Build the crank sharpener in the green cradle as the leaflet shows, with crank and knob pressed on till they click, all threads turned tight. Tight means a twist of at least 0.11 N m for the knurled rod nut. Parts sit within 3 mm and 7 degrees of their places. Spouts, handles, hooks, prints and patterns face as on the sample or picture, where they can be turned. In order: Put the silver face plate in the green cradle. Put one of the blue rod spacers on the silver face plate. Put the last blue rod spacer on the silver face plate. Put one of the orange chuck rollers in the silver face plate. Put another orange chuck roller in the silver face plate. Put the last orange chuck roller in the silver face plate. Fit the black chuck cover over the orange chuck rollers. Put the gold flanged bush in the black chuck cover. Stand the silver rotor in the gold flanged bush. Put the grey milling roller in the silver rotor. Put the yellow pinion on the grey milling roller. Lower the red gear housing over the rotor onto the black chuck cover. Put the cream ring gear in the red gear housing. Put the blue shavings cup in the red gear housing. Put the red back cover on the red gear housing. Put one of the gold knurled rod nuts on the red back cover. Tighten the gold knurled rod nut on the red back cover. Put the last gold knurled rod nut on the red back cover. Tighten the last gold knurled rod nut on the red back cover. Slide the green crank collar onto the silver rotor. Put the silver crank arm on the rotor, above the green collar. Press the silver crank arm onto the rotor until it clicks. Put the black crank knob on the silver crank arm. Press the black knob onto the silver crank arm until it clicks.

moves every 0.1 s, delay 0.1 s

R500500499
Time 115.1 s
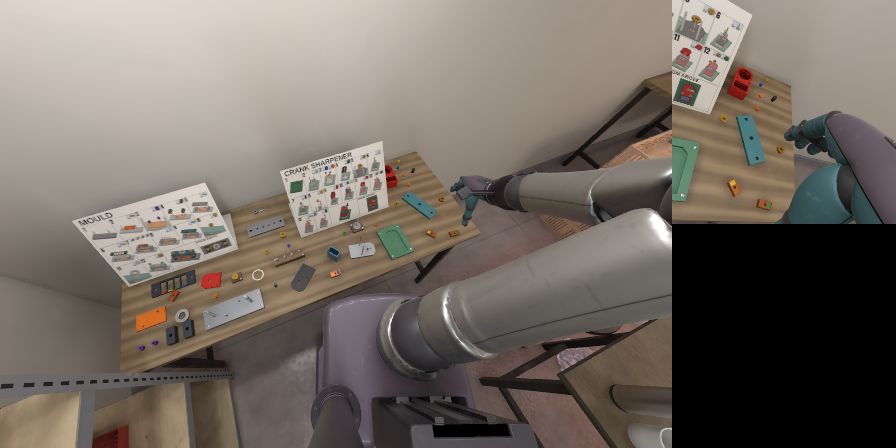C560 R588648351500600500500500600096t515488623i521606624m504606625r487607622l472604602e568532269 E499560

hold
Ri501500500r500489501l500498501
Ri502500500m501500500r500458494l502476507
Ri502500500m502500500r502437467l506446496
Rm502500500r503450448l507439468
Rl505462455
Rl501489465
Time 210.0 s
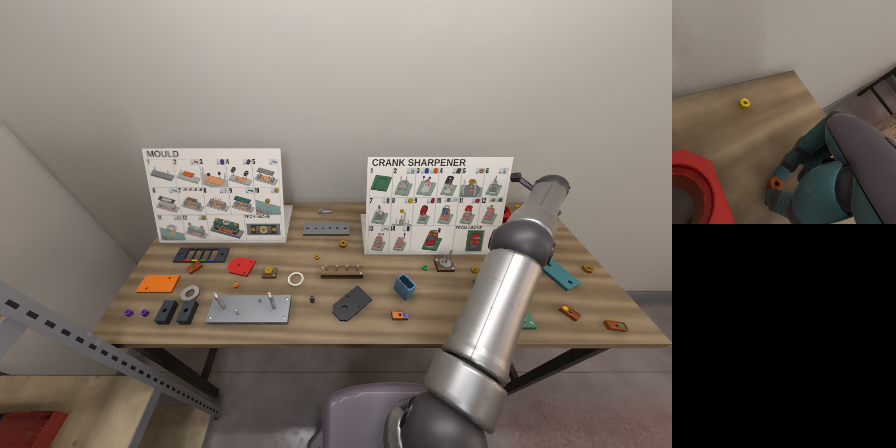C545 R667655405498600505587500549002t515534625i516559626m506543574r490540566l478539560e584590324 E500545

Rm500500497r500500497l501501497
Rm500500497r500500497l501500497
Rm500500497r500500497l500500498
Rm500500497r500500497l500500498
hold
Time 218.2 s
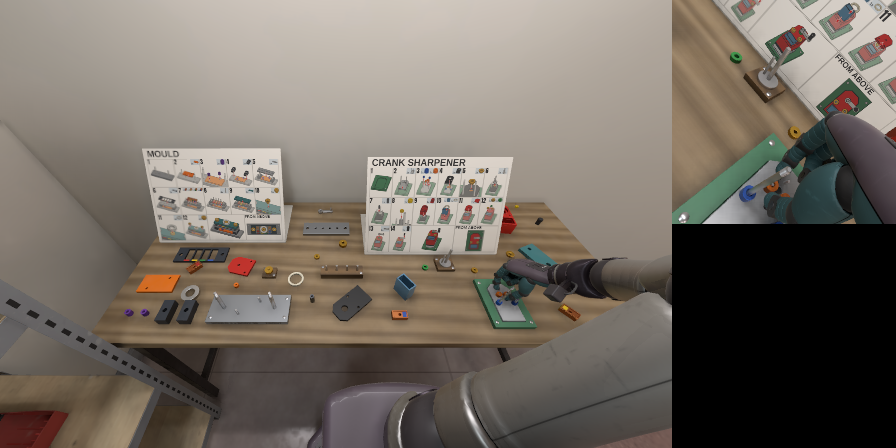C545 R609647334492600498464499593008t515530625i515563626m507543573r490540565l478539559e575541268 E500545

R499450499m500500501r500500501
R499446499r500500501
R494441500500497500500
R484438504500493500500
R468446509500488500500
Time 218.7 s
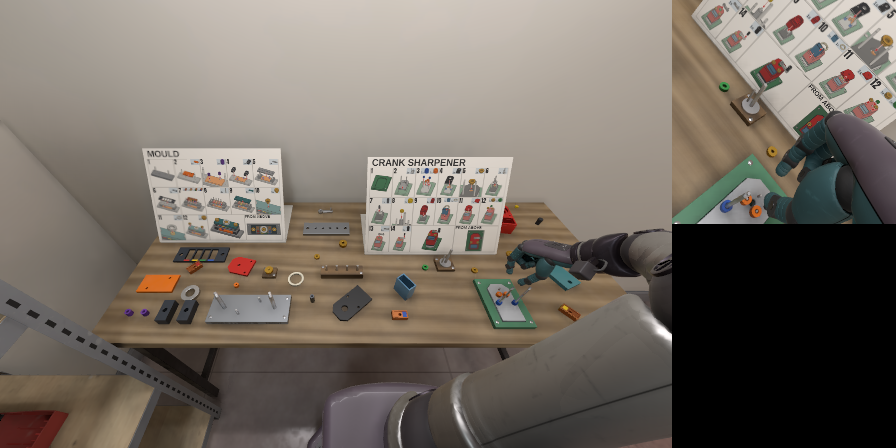C545 R608627334493600498463499593008t515530625i515563626m507543574r490540566l478539559e565536265 E500545

R450464514500483500500
R437485516501480499500
R430501517501479499500
R427511516501480499500
R426517514500481500500
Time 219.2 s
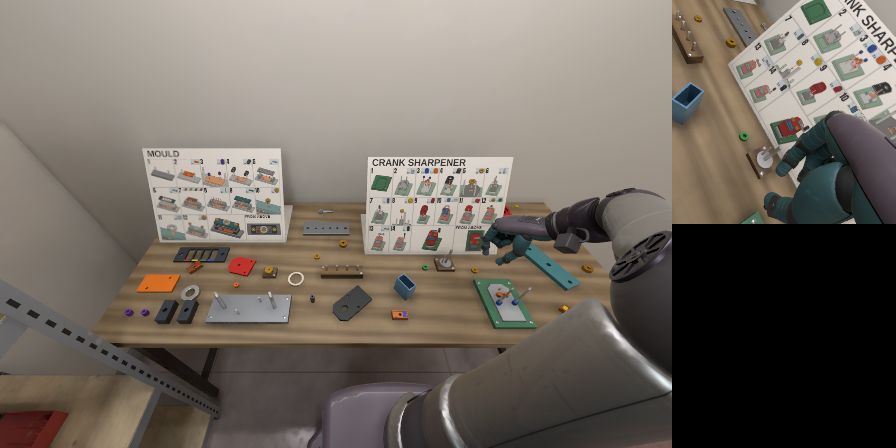C545 R588617340495600497442499582008t515530625i515563626m507543574r490540566l478539559e553532264 E500545

R427520512501482500500
R427521510501483500500
R427520509501484499500
R426520507501485499500
R426519506501485499500
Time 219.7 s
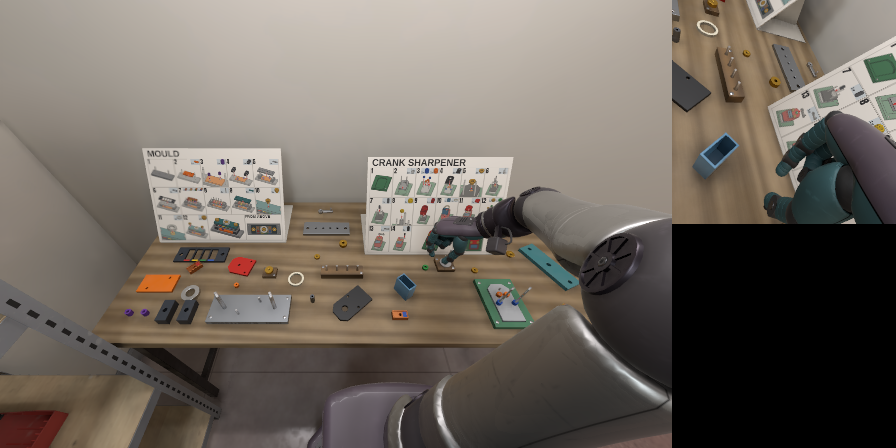C545 R560625345496600496425500566008t515530625i515563626m507543574r490540566l478539559e548531264 E500545

R426519505501486500500
R425518505501486500500
R425517503501487500500
R425516503501487500500
R425515501501487500500
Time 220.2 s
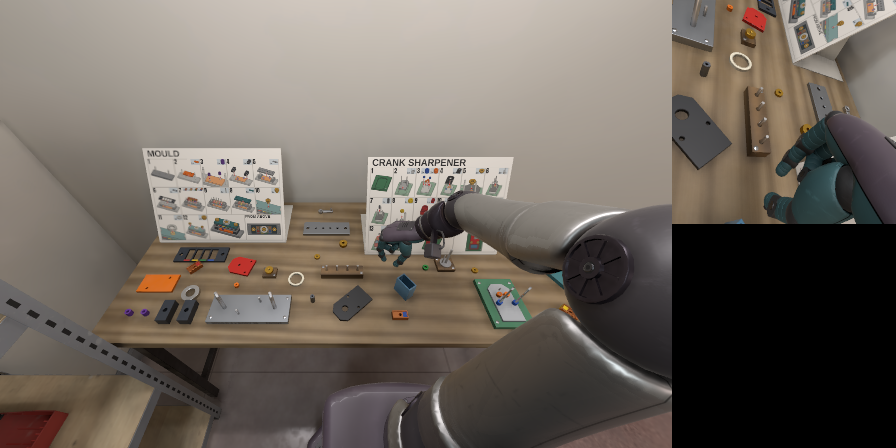C545 R530632348498600496413500550008t515530625i515563626m507543574r490540566l478539559e547531267 E500545

R425514501501487500500e510505523
R425513500501488500500
R424512499501488500500
R424510499501488501500
R424509498501488501500
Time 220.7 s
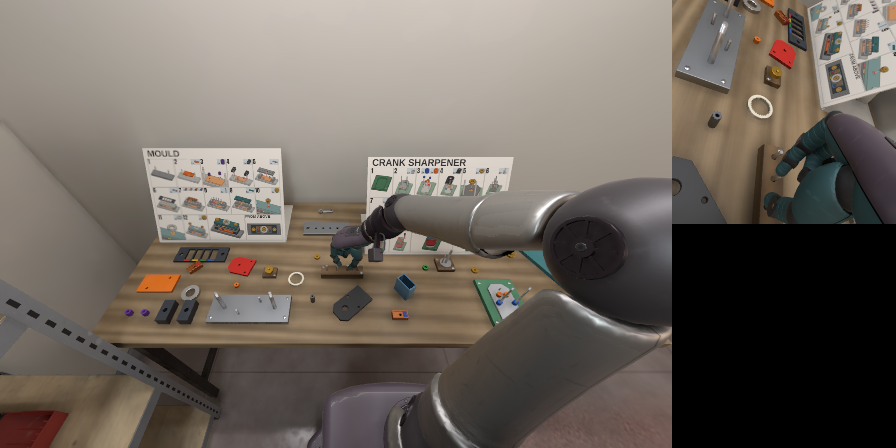C545 R501638349500600497406501535008t515530625i515563626m507543574r490540566l478539559e549533276 E500545

R424508497502488501500
R424508496502488500500
R424507496502488500500
R424506495501488500500
R424505495501488500500
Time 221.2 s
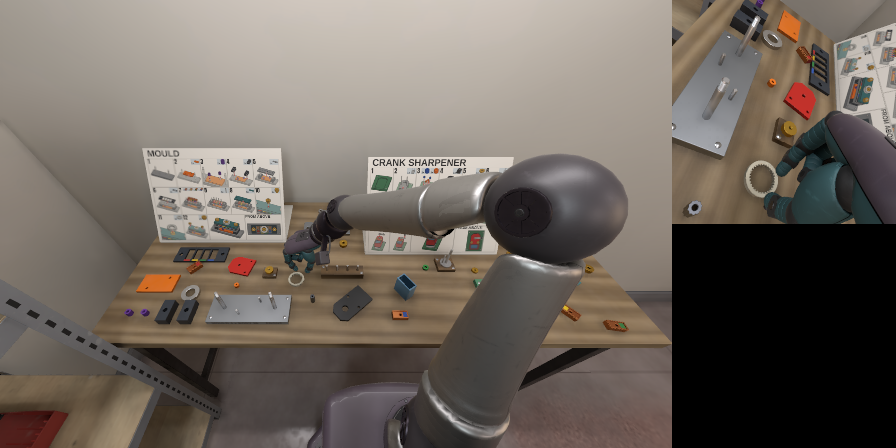C545 R471641349500600498402500519008t515530625i515563626m507543574r490540566l478539559e546538291 E500545

R424505494501488501500
R424505494501488501500
R426507494502487501500
R430510495502485500500
R442514497502486500500
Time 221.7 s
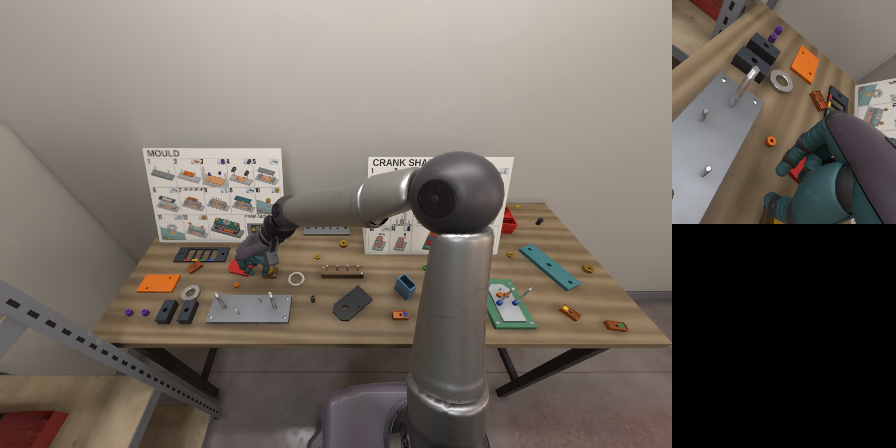C545 R442644347500600499400500502008t515530625i515563626m507543574r490540566l478539559e532545306 E500545

R460517499501488500500
R479516501501492501500
R491511501
R498505500
hold
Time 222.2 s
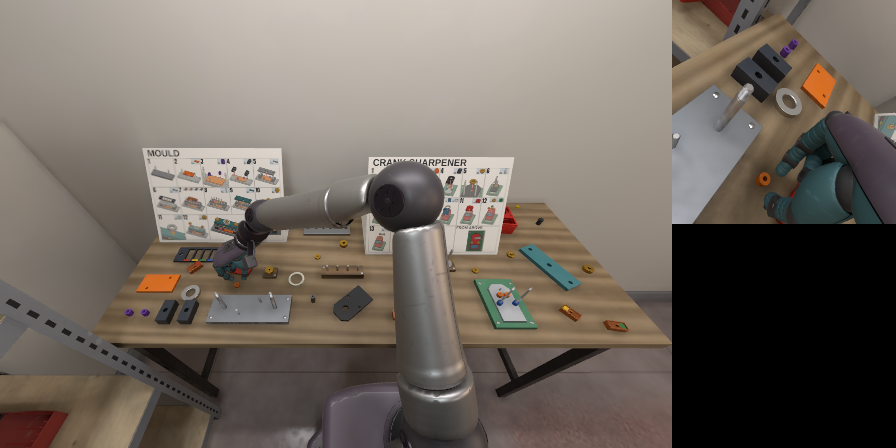C545 R429649347500600500401500489008t515530625i515563626m507543574r490540566l478539559e522553315 E500545

hold
R501499499
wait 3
R502498499
hold
hold
R501499499500499500500
hold
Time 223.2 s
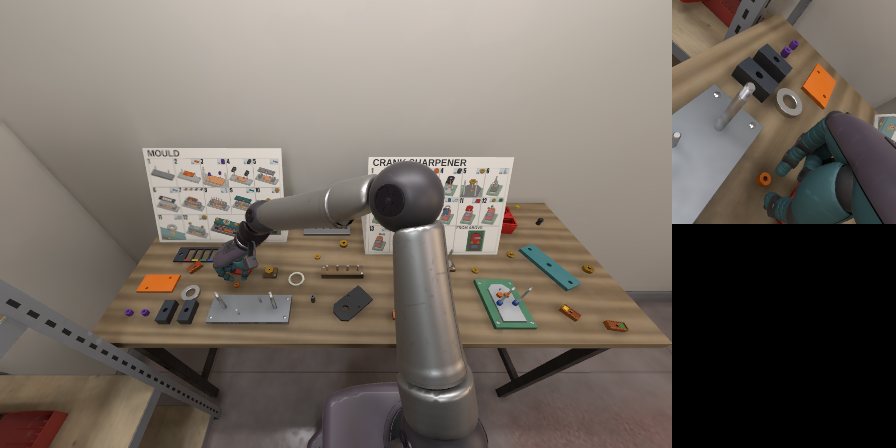C545 R429649347500600500401500488008t515530625i515563626m507543574r490540566l478539559e522553315 E500545

hold
R501499499500500500500
R500500498t500498500i500503500
R498505496
R496511493500501500500
R496514494
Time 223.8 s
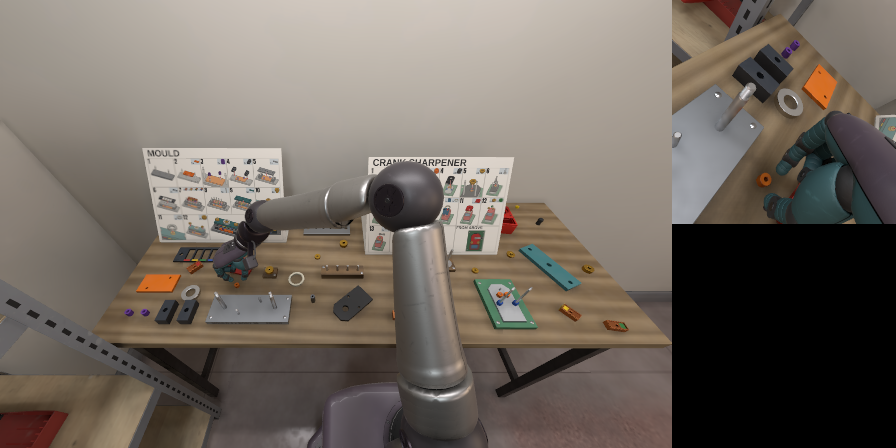C545 R428650347500600500401500488010t515529625i515565626m507543574r490540566l478539559e522554316 E500545

R498514496
R500509498
R501505499
hold
hold
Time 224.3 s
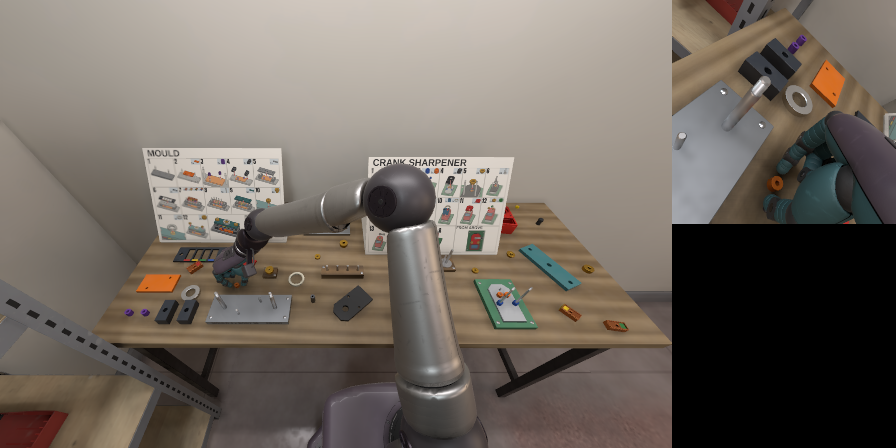C545 R427655346500600500401500489011t515528625i515566626m507543574r490540566l478539559e520556317 E500545

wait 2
Rt500507500i500493500
hold
Rt500506500i501492500
Rt500506499i501492499
Rt500502499i501495499
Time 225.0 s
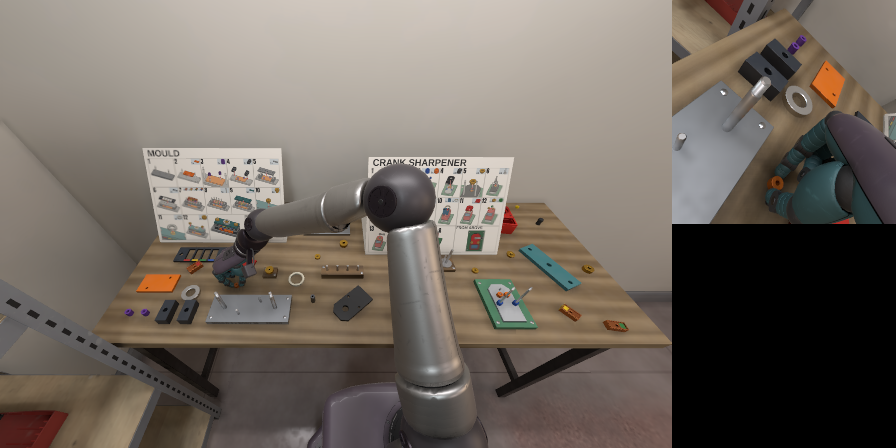C545 R427654346500600500401500489003t515534625i515561627m507543574r490540566l478539559e520556317 E500545

Rt501506498i501492497r500500499
Rt502510497i502489496m500500497r500500497l501500498
Rt502513496i502488496
Rm500500497r500500497l501501497
Rm500500497r500500497
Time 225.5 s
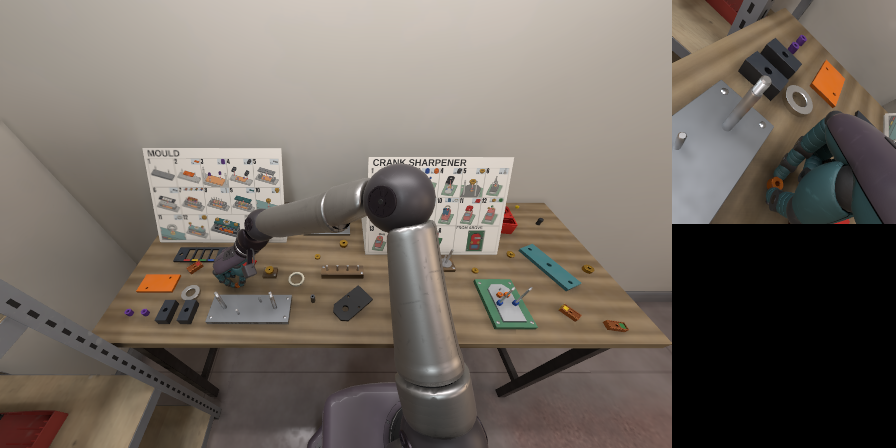C545 R427655346500600500401500489001t515535624i516558626m507543571r490540563l479539558e520556317 E500545

Ri502488496m500500497r500500497l501500498
Rm500500497r500500497l500500498
hold
Rm500500497r500501497l500500498
hold
Rm500500497l500501498
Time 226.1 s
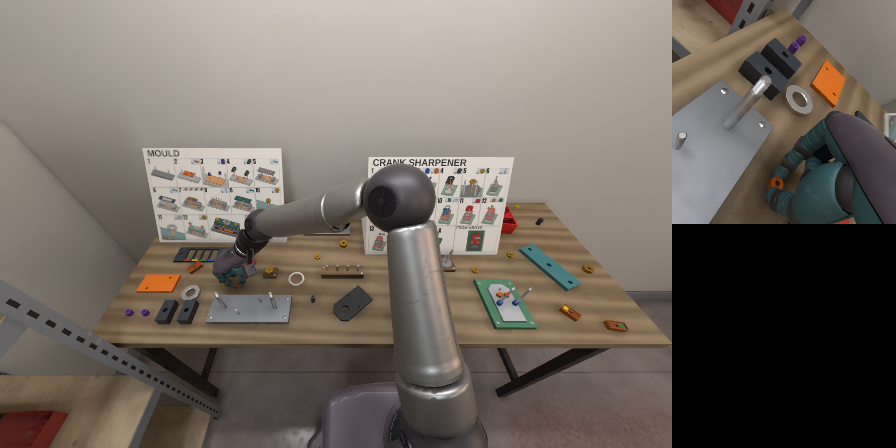C545 R427655346500600500401500489001t515535624i516558626m507543566r490540559l479540554e520556317 E500545

R501493499m500500497r499501498
R501481499
R500465499m500501498r500501499l500501499
R499449499500500500500
R498440499r500502499l500501499e503478474
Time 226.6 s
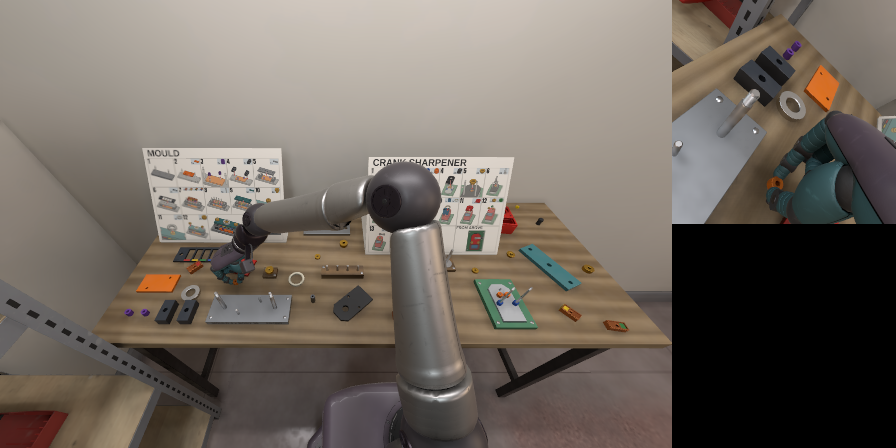C545 R427649346500600500401500489001t515535624i516558626m507544563r490542556l478541552e521554315 E500545

R499436499
R500441499
R502452499
R503467499
R503481499
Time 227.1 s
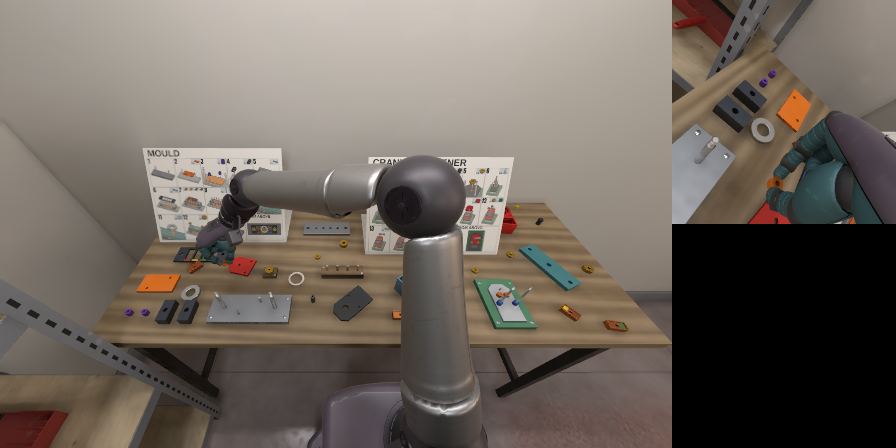C545 R427627346500600500401500488001t515535624i516558626m507545563r490543556l478542551e523546306 E500545

hold
hold
hold
hold
B498498500
B493493500
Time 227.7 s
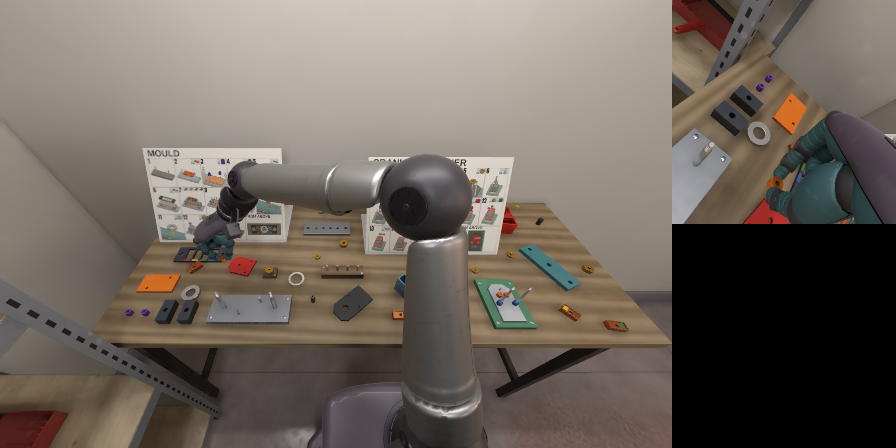C545 R427624346500600500401500489001t515535624i516558626m507545563r490543556l478542551e523545304 E500545

B485485500
B477476500
B470469500
B465462500
B460457501
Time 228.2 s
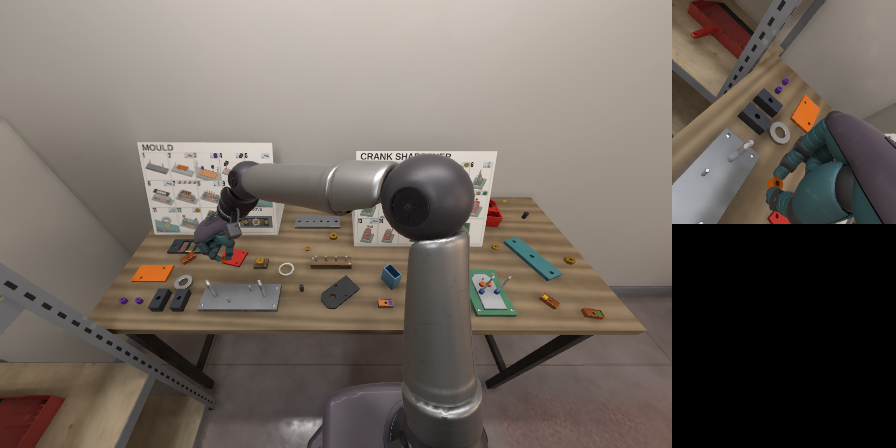C545 R428623345500600500401500488001t515535624i516558626m507545563r490543556l478542551e522544305 E500545

B456453501
B453451500
Rt503512496 B452449500
B452449500
B453450501
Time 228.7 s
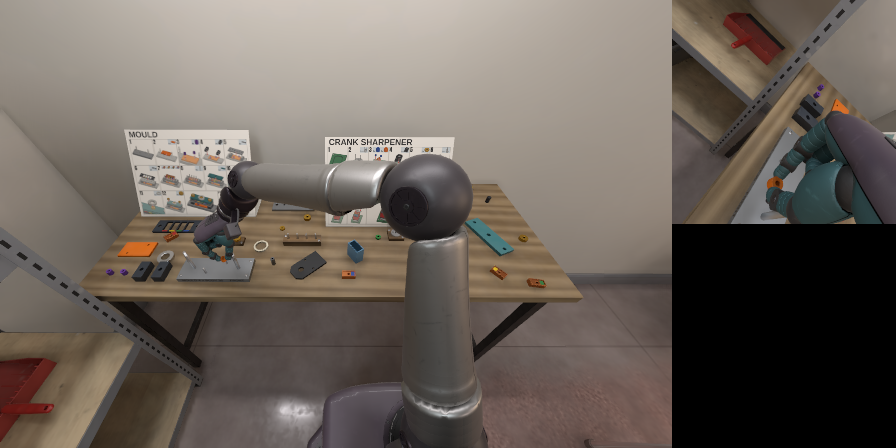C545 R427624346500600500401500489001t515535624i516558626m507545563r490543556l478542551e521545307 E500545

B455453500
B459457500
B464462500
B471468501
B477476500
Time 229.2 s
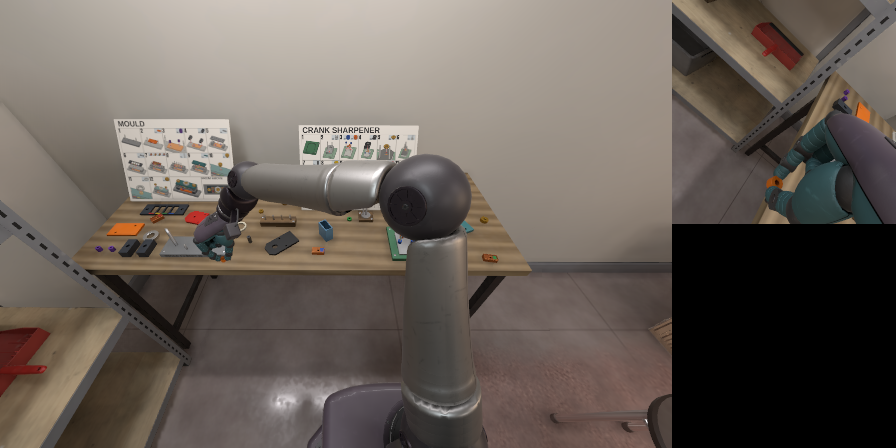C545 R427624346500600500401500489001t516535624i516558626m507545563r490543556l478542551e521545306 E500545

B485484500
B492492500
hold
hold
hold
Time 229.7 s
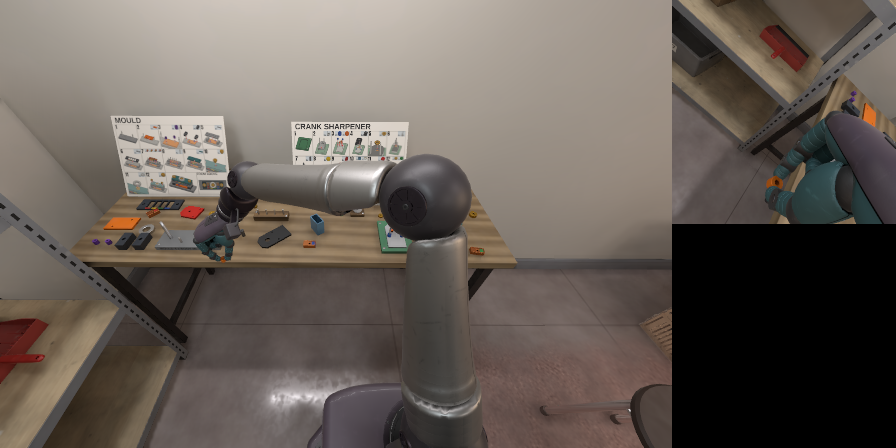C545 R427624346500600500401500489001t516535624i516558626m507545563r490543556l478542551e523545304 E500545

hold
hold
R512495503500501500500
R524491509500502500500
R541489517500503500500
